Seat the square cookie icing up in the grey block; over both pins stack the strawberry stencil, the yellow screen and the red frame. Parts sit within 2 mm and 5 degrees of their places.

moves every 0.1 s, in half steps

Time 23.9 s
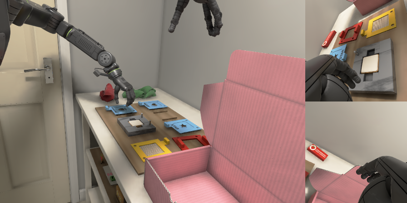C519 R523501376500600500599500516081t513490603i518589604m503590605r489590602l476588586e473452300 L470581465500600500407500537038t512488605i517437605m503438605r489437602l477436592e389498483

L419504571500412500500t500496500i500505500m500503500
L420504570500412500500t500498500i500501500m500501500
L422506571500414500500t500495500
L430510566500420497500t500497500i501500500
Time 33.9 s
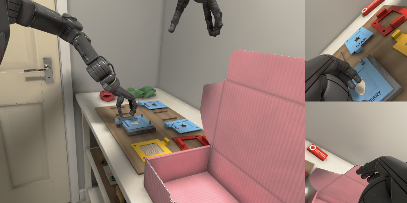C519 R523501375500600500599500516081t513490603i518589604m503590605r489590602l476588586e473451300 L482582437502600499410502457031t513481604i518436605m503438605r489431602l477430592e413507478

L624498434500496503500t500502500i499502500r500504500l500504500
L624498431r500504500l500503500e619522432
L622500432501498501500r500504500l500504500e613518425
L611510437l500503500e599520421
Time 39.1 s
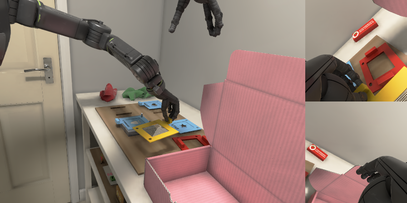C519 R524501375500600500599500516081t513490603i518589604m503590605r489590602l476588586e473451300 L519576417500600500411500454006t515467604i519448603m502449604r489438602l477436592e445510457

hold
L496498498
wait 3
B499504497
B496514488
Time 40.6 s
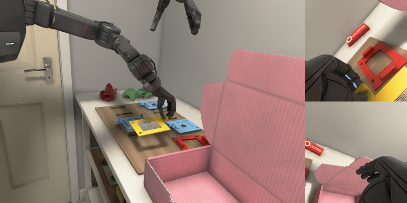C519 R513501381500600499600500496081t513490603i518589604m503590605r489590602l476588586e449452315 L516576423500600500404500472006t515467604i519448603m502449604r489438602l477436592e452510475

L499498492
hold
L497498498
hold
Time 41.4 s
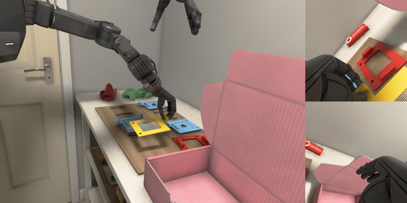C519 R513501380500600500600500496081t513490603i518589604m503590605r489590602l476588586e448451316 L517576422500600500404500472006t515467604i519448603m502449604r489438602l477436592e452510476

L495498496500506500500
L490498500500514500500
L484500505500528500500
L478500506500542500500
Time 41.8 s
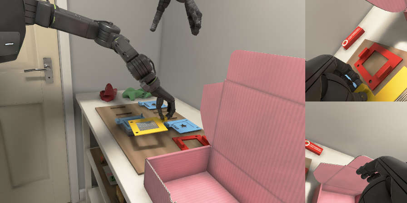C519 R513501379500600500600500496081t513490603i518589604m503590605r489590602l476588586e448451316 L515576422500600500402500483006t515467604i519448603m502449604r489438602l477436592e451510478

L471502509499556502500
L465502507499566502500
L461502509500574503500e470476545
L461502509500576503500e474470538
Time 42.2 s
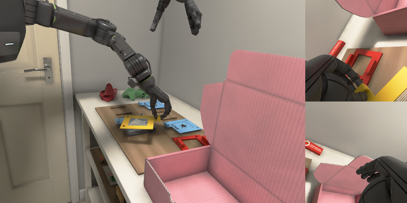C519 R513501379500600500600500496081t513490603i518589604m503590605r489590602l476588586e448451316 L510577424499600501402499522006t515467604i519448603m502449604r489438602l477436592e446507485

L461500509499578502500e479464532
L461502509499578502500
L461502509500578503500
L463502510500578503500
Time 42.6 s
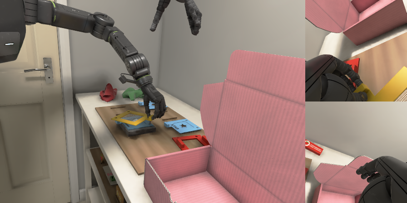C519 R513501379500600500600500496081t513490603i518589604m503590605r489590602l476588586e448451316 L503578425498600502423498564006t515467604i519448603m502449604r489438602l477436592e442501491

L463502510502576501500
L463502510500576500500
L462502507502576501500
L461502506500578503500
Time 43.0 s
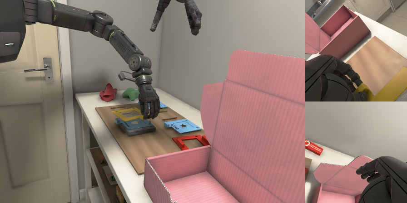C519 R513501379500600500600500496081t513490603i518589604m503590605r489590602l476588586e448452316 L497579428499600503459496591006t515467604i519448603m502449604r489438602l477436592e441500492

L461502506500580503500
L460502508502580501500
L460502508502580501500
L461502509502578501500e515512483
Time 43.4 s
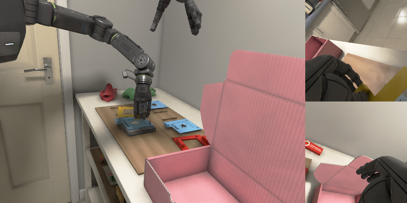C519 R513501379500600500600500496081t513490603i518589604m503590605r489590602l476588586e448451316 L490579429500600504505496600006t515467604i519448603m502449604r489438602l477436592e440504492

L461502509502578501500e521508478
L461502509503578500500e521504478
L461502509503578500500e522504477
L460504508503578500500e523504475
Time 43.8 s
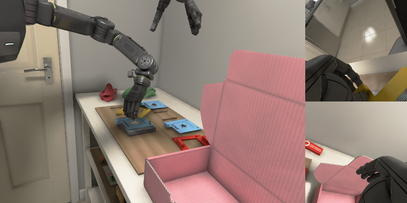C519 R513501379500600500600500496081t513490603i518589604m503590605r489590602l476588586e448451316 L484580431502600505549495587006t515467604i519448603m502449604r489438602l477436592e443505489

L461504509503578500500e518502479
L461504509503576500500e522492477
L464502508503570500500e525480476
L468502506503562500500e530468472
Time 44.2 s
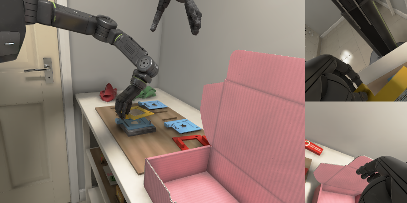C519 R513501380500600500600500496081t513490603i518589604m503590605r489590602l476588586e448451316 L478581433504600504582494557006t515467604i519448603m502449604r489438602l477436592e446504486

L475504504501548498500e524474478
L483508503501534498500e520480480
L489514502e516492482
L494516501503508500500
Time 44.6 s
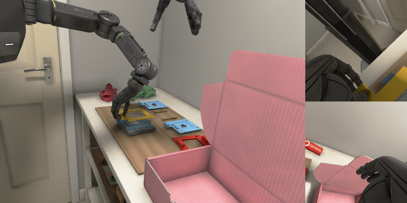C519 R513501379500600500600500496081t513490603i518589604m503590605r489590602l476588586e448452316 L475583433506600503591493540006t515467604i519448603m502449604r489438602l477436592e449500483

L496512499
hold
L498500499500500500500
hold
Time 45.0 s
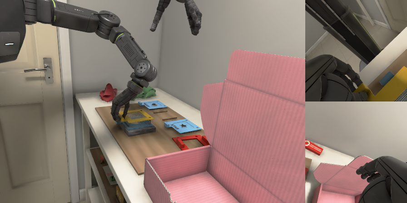C519 R513501379500600500600500496081t513490603i518589604m503590605r489590602l476588586e448451316 L475584434506600504592493540006t515467604i519448603m502449604r489438602l477436592e450500482

hold
hold
L496502499500504497500
L496504499500506497500
L496506502500508497500
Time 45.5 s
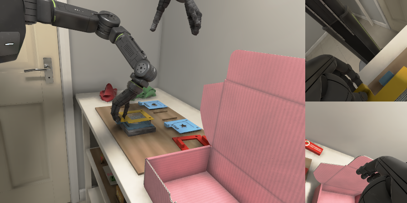C519 R513501379500600500600500496081t513490603i518589604m503590605r489590602l476588586e448451316 L475585434506600503592493538006t515467604i519448603m502449604r489438602l477436592e450500482

L497506500
L497508500501504498500
L498510499
L498512499
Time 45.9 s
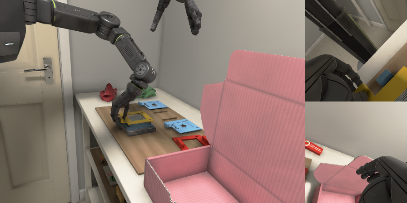C519 R513501379500600500600500496081t513490603i518589604m503590605r489590602l476588586e448451316 L475586434507600503593492535006t515467604i519448603m502449604r489438602l477436592e450501481

L497512498
L497510498
L497510498
L498510499
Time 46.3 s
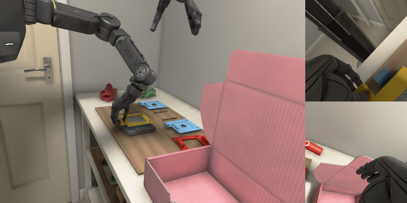C519 R513501379500600500600500496081t513490603i518589604m503590605r489590602l476588586e448451316 L475589434507600503593492535006t515467604i519448603m502449604r489438602l477436592e450503481

L498512499
L498512499
L497510498
L497506498
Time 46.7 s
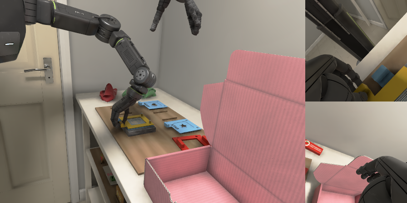C519 R513501379500600500600500496081t513490603i518589604m503590605r489590602l476588586e448451316 L475591434507600503593492535006t515467604i519448603m502449604r489438602l477436592e451504480

hold
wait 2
Lt500490497i500505499m500504499
L498496499t499500500i500501500m500501500
L498490499t500501500i500499500m500499500r500499500l500499500
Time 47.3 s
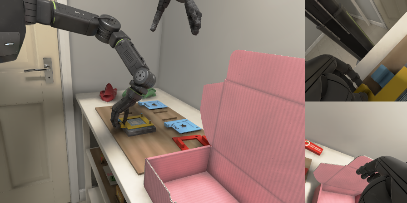C519 R513501379500600500600500496081t513490603i518589604m503590605r489590602l476588586e448451316 L475591434507600503593492535009t515469605i519447604m502449604r489437602l477436592e451504480

L498480499t500501500i500498500m500498500r500498500l500498500
L500466497500496500500t500501500i500498500m500497500r500497500l500497500e497478508
L504454498500488500500t500502499i500497500m500497500r500496500l500496500e498474509
L513456492500474500500t499512500i500491501m500492501r500492500l501494500e496480509
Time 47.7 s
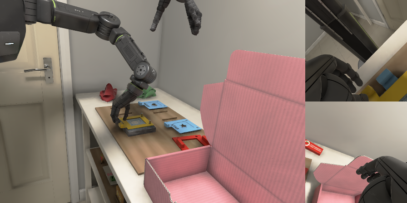C519 R513501379500600500600500496081t513490603i518589604m503590605r489590602l476588586e448451316 L476585434507600504592492539014t515471605i519444604m502445604r489434603l476432592e450501481

L523466489499460502500i499491501m501493501r500495500l501496500e499490504
L536480484498442503500t498509500i499494501r500499500l500498500
L545492483498428503500i499499500r500503500l500501500
L550498479496418502500i500502500r500504500
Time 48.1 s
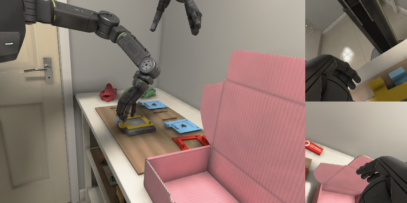C519 R513501379500600500600500496081t513490603i518589604m503590605r489590602l476588586e448451316 L482582431504600505573494568031t513482605i518437605m503439605r489432603l477429592e449500483

L553498479496414502500r500505500l500502500e492508507
L554498477494412501500r500505500l499502500e496504505
L555498479494412501500r500504500l499503500
L554498477494412501500l500504500
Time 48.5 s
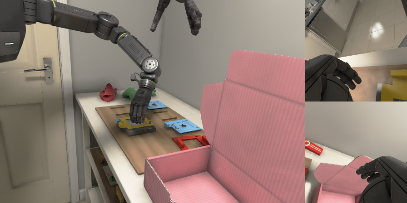C519 R513501379500600500600500496081t513490603i518589604m503590605r489590602l476588586e448451316 L492582428500600503529497596031t513482605i518438605m503439605r489437603l476433592e448501484

L554498477493412500500l501504500
L554498477494412498500e496492505
L554498477494410498500e504482498
L553498479495410496500e514468488
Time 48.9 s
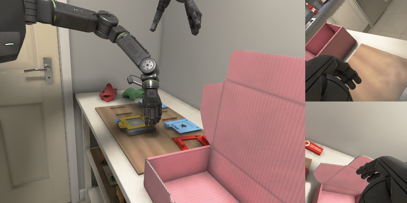C519 R513501380500600500600500496081t513490603i518589604m503590605r489590602l476588586e448451316 L502582424499600500476500597031t513482605i518438605m503439605r489438603l477436592e448500485

L551498478495414496500e523458475
L539498481496434495500e528460468
L525496486496458495500
L514498491498474496500
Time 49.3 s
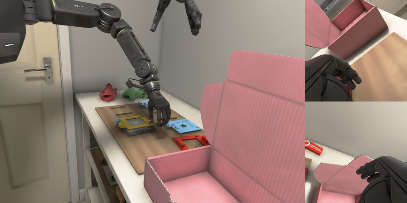C519 R513501379500600500600500496081t513490603i518589604m503590605r489590602l476588586e448452316 L508582422501600498442503582031t513482605i518438605m503439605r489438603l477436592e451493481

L510496493500478497500
L511498495501478498500e524470463
L511498495500480497500e525468459
Re505500504 L499504474496486502500e510508483
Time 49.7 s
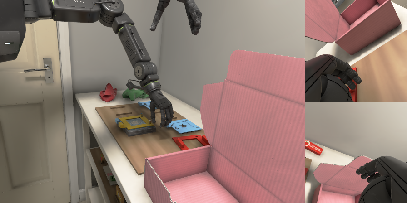C519 R513501379500600500600500496081t513490603i518589604m503590605r489590602l476588586e448451316 L511582421503600498433504574031t513482605i518438605m503439605r489438603l477436592e455487475

Re502506501 L494506461495488504500e480576530
L509498487497474500500e453622565
L535492510502446494500e451622553
L551490515503424492500
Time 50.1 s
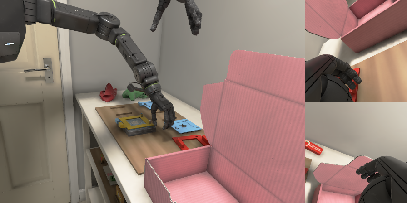C519 R513501380500600500600500496081t513490603i518589604m503590605r489590602l476588586e448451316 L513583418502600497420504560031t513482605i518438605m503439605r489438603l477436592e450502482

L556494494502412491500
L559496481499410492500
L556498474499410492500
L552502476499414492500e534542420
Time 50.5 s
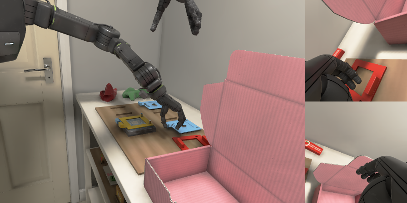C519 R513501379500600500600500496081t513490603i518589604m503590605r489590602l476588586e448451316 L524582416507600499401507511031t513482605i518438605m503439605r489438603l477436592e451513476

L545510479500422493500e535536412
L539522481502434494500e529536410
L526538485501450496500e520536418
L515546489502466497500e512532432
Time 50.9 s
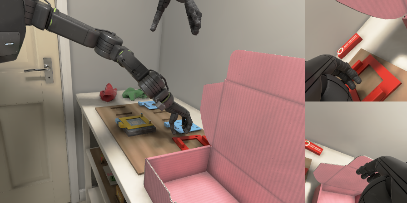C519 R513501379500600500600500496081t513490603i518589604m503590605r489590602l476588586e448451316 L531587414510600502404510474031t513482605i518438605m503439605r489438603l477436592e456519462

L508542493
L501530496
hold
hold
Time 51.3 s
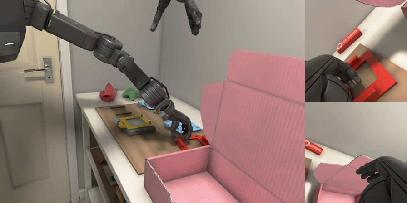C519 R513501379500600500600500496081t513490603i518589604m503590605r489590602l476588586e448451316 L532592413510599504405511469031t513482605i518438605m503439605r489438603l477436592e456523456

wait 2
L497500500
L497502500
L497506500500498500500
L497510500
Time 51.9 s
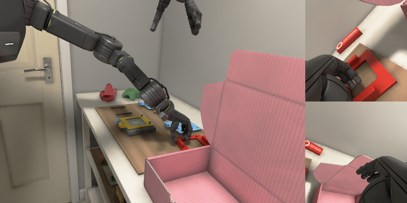C519 R513501379500600500600500496081t513490603i518589604m503590605r489590602l476588586e448451316 L532593413510599504406511469031t513482605i518438605m503439605r489438603l477436592e456523456

L498512499
L498512499
L498512499
L497510500
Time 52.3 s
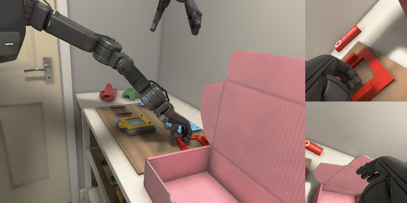C519 R513501379500600500600500496081t513490603i518589604m503590605r489590602l476588586e448451316 L532595413510599504406510468031t513482605i518438605m503439605r489438603l477436592e456524455

L496510499
hold
hold
hold
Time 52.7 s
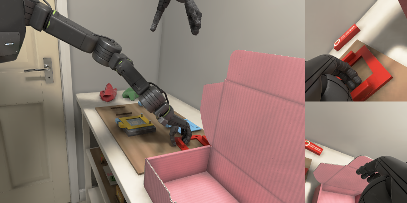C519 R513501379500600500600500496081t513490603i518589604m503590605r489590602l476588586e448451316 L531597413510599504406511468031t513482605i518438605m503439605r489438603l477436592e456525454

Lt500498500i500503500m500502500
Lt501487500i500506501m500506501
Lt502484499i500512497m500510497
Lt502483498i500512497m500511496
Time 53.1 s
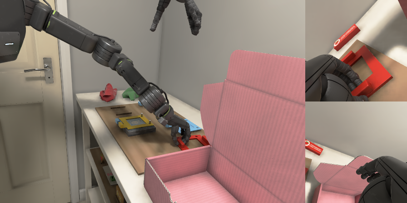C519 R513501379500600500600500496081t513490603i518589604m503590605r489590602l476588586e448451316 L531597413510599504406511468011t514471605i518447604m503447604r489438603l477436592e456525454

Lt502488497i500512496m501511495
Lt502483495i500511496m501510496
Lt502477492i499511496m501510495
Lt501477491i499511495m500510494
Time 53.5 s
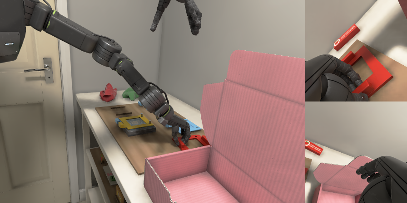C519 R513501379500600500600500496081t513490603i518589604m503590605r489590602l476588586e448451316 L531597413510599504406510468008t515470605i519449604m504449603r489438603l477436592e456525454

Lt500477491
Lt499476491
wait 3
L498490499
L497480500
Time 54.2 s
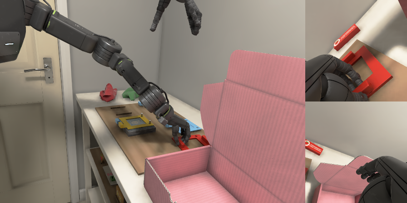C519 R513501379500600500600500496081t513490603i518589604m503590605r489590602l476588586e448451316 L531596413510599503406510468008t514469606i520449604m503449603r489438603l477436592e456525455

L495460504500504500500
L488442509498508499500
L476428522500520497500e493460567
L460428535501532498500e481454590
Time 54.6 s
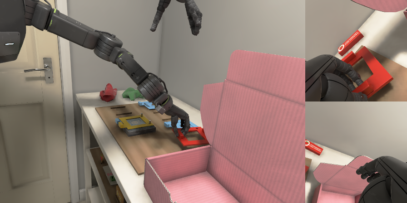C519 R513501379500600500600500496081t513490603i518589604m503590605r489590602l476588586e448451316 L529587415510599502404511475008t513469606i520449604m503449603r489438603l477436592e455521461

L442442552500546500500e463452612
L427460566500558500500e445454623
L417478576500566500500
L411490581500572500500
